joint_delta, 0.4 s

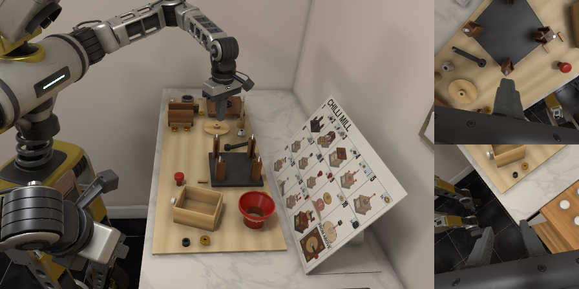R joints 111 78 -104 108 -59 77 -57, 398 -282 220, 5 50 -86, 100 -9 0, 42. L joints 114 53 -115 101 -77 83 10, 451 263 184, 0 0 -100, -56 -83 -1, 0. Torso joints 479. Camera 646 -587 706, -18 79 -58, 96 27 6

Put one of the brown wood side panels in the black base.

R501501500502500500501500 L505522495522493500525532
